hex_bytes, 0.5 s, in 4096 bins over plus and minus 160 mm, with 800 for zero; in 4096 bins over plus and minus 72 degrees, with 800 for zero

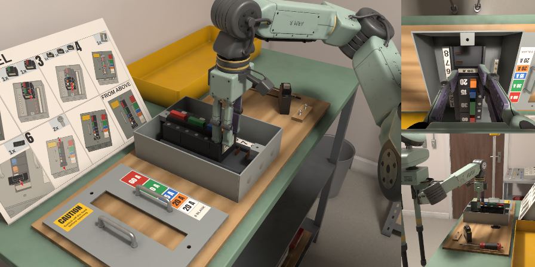R 61 447 670, -1 100 1, -57 0 -82, 41. Base. Camera 548, 0 56 83, 100 0 0

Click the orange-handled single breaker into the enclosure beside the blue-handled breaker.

8007FF7F1800800800BBF800800800
